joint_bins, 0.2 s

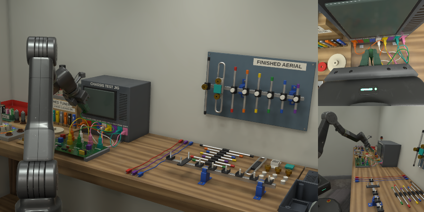R joints -85 38 75 -42 41 -114, 260 653 157, 47 47 -75, 71 -71 1, 12. Torso joints 320. Base. Camera 99 -1245 644, 26 94 -24, 97 -25 4

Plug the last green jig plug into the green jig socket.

130 148 122 117 116 141 0 128 128 128 128
